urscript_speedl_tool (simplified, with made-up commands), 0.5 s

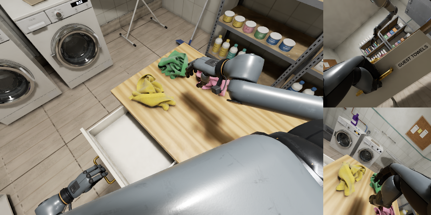R 133 479 407, -13 98 17, -59 -22 78, 40, tips 17 19 124, 26 75 125, 6 75 125, -15 75 121. L -269 765 84, 55 67 50, -48 74 -47, 1, tips 16 -39 123, 24 -56 124, 6 -56 124, -14 -58 121. Base. Head -22 60. Camera 1484, 0 87 50, 100 0 0

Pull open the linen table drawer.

right: speedl(in_tool([0.000, 0.000, 0.000, 0.00, 0.00, 0.00]), a=5)
right: rq_move(149)
right: set_thumb([0.000, 0.000, 0.000])
right: set_index([0.000, 0.000, 0.000])
right: set_middle([0.000, 0.000, 0.000])
right: set_ring([0.000, 0.000, 0.000])
left: speedl(in_tool([0.001, 0.017, -0.019, -0.01, 0.00, 0.00]), a=5)
left: rq_move(254)
left: set_thumb([0.000, 0.000, 0.000])
left: set_index([0.000, 0.000, 0.000])
left: set_middle([0.000, 0.000, 0.000])
left: set_ring([0.000, 0.000, 0.000])
set_base([0.000, 0.000, 0.000])
set_head([0.00, 0.00])
